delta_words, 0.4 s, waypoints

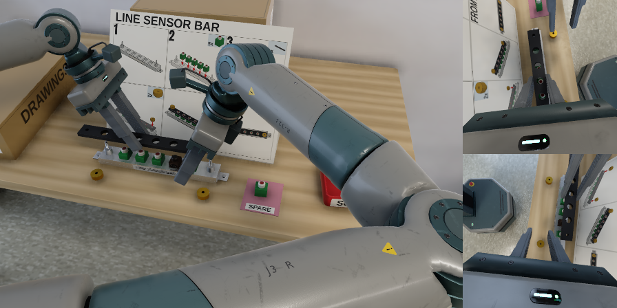R -85 513 500, -42 91 9, 22 0 98, 42. L -199 527 603, 41 91 -9, -22 1 -98, 31. Camera 604, 0 69 73, 100 -1 0

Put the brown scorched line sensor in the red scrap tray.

R left 24 down 11 away 57 tipaway 0 L left 92 up 6 away 20 tipnear 1 close 31
